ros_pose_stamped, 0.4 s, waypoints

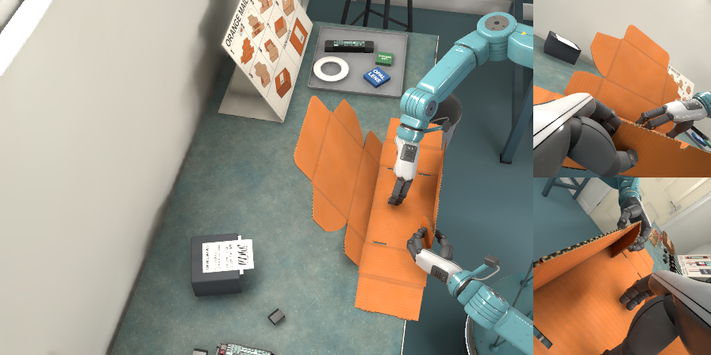R 531 -63 817, 17 2 -99, -1 100 2, 77, tips 14 0 124, 21 93 125, 4 92 125. L 442 79 847, 10 -96 -27, -99 -10 0, 15, tips 15 -33 123, 21 -62 124, 4 -65 124. Base. Camera 577 889 2114, 18 -57 -80, -97 -23 -5
right_pose: {position: {x: 0.5311, y: -0.0627, z: 0.8171}, orientation: {x: -0.006, y: 0.996, z: 0.008, w: 0.085}}
right_gripper: {position: 0.0769}
right_thumb: {thumb_x: 0.0138, thumb_y: 0.0004, thumb_z: 0.1243}
right_index: {index_x: 0.0205, index_y: 0.0925, index_z: 0.1252}
right_middle: {middle_x: 0.0037, middle_y: 0.0921, middle_z: 0.1254}
left_pose: {position: {x: 0.4415, y: 0.0795, z: 0.8469}, orientation: {x: 0.592, y: -0.535, z: 0.448, w: 0.403}}
left_gripper: {position: 0.0153}
left_thumb: {thumb_x: 0.0154, thumb_y: -0.0330, thumb_z: 0.1228}
left_index: {index_x: 0.0209, index_y: -0.0617, index_z: 0.1236}
left_middle: {middle_x: 0.0040, middle_y: -0.0649, middle_z: 0.1238}
base: {forward: 0.0000, left: 0.0000, turn_left: 0.000}

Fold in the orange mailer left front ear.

right_pose: {position: {x: 0.5302, y: -0.0653, z: 0.8031}, orientation: {x: -0.007, y: 0.997, z: 0.019, w: 0.079}}
right_gripper: {position: 0.0748}
right_thumb: {thumb_x: 0.0148, thumb_y: 0.0022, thumb_z: 0.1248}
right_index: {index_x: 0.0212, index_y: 0.0920, index_z: 0.1254}
right_middle: {middle_x: 0.0037, middle_y: 0.0924, middle_z: 0.1254}
left_pose: {position: {x: 0.4396, y: 0.1075, z: 0.8456}, orientation: {x: 0.612, y: -0.512, z: 0.464, w: 0.385}}
left_gripper: {position: 0.0195}
left_thumb: {thumb_x: 0.0153, thumb_y: -0.0316, thumb_z: 0.1233}
left_index: {index_x: 0.0210, index_y: -0.0637, index_z: 0.1238}
left_middle: {middle_x: 0.0040, middle_y: -0.0663, middle_z: 0.1229}
base: {forward: 0.0001, left: 0.0002, turn_left: 0.000}
